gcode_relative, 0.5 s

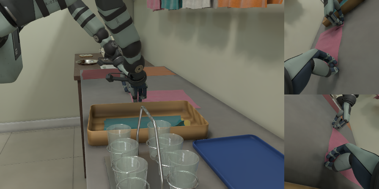R 507 11 12, 1 -1 -100, 47 88 0, 8, tips 13 29 104, 20 50 105, 5 50 105, -8 34 55. L 529 221 13, 0 -1 -100, -63 77 -1, 9, tips 13 -29 105, 20 -50 106, 5 -49 105, -8 -34 55. Base. Camera 245 -889 342, 29 91 -29, 95 -30 0

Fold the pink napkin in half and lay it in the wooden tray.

T1 G91 G1 X-7.8 Y0.2 Z0.3 A0.0 B0.0 C0.0 S9.5
T1 M100 (middle) -0.1 -0.5 -0.2
T2 G91 G1 X-7.4 Y0.9 Z0.0 A0.0 B0.0 C0.0 S7.6
T2 M100 (index) -0.1 0.5 -1.0
